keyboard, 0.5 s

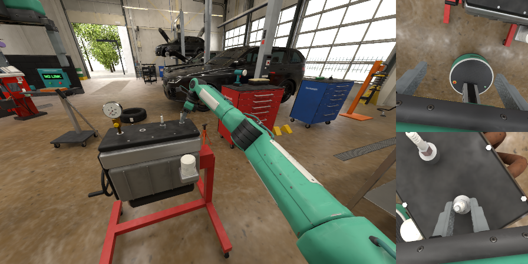R -89 299 714, -44 90 4, 9 0 100, 25. L -401 0 363, 0 100 0, 95 0 32, 110. Camera 336, 0 47 88, 100 0 0

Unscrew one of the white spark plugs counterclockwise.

R> d1 r3 s3 e25 z11
